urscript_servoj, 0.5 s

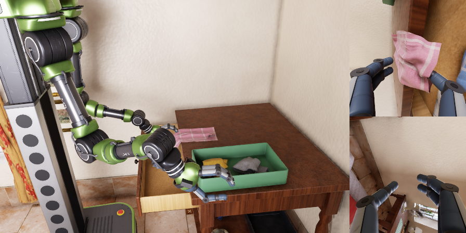R joints 45 15 101 10 -85 -30, 582 -610 1012, 90 -28 -32, 34 2 94, 40, tips 0 -29 145, 12 28 147, -12 28 146. L joints -10 -15 90 -2 -43 5, 534 155 765, 95 -10 -29, -29 3 -96, 59, tips 0 37 145, 12 -38 146, -12 -38 147. Torso joints 650. Base. Camera 369 -1182 1542, 12 89 -43, 99 -16 -5
servoj([0.7891, 0.2562, 1.7553, 0.1793, -1.4842, -0.5262]) # right
rq_move(175) # right
set_thumb([0.000, -0.029, 0.145]) # right
set_index([0.012, 0.028, 0.147]) # right
set_middle([-0.012, 0.028, 0.146]) # right
servoj([-0.1675, -0.2544, 1.5741, -0.0410, -0.7421, 0.0831]) # left
rq_move(136) # left
set_thumb([0.000, 0.037, 0.145]) # left
set_index([0.012, -0.038, 0.146]) # left
set_middle([-0.012, -0.038, 0.147]) # left
set_torso([0.650])
set_base([0.000, 0.000, 0.0000])

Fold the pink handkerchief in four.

servoj([-0.1732, -0.2982, 1.6475, -0.0442, -0.7715, 0.0893]) # left
rq_move(169) # left
set_thumb([0.000, 0.029, 0.145]) # left
set_index([0.012, -0.029, 0.147]) # left
set_middle([-0.012, -0.029, 0.147]) # left
